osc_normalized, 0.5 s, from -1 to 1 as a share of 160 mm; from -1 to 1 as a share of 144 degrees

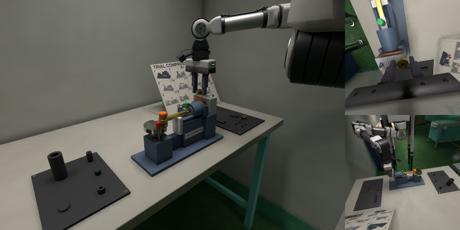R 651 -107 187, 0 -1 -100, 99 11 0, 36. Base. Camera 123 402 382, 75 -54 -38, -59 -81 -2

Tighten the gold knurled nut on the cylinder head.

[0.002, 0.000, 0.002, 0.002, 0.005, 0.414, 0.35, 0.000, 0.000, 0.000]
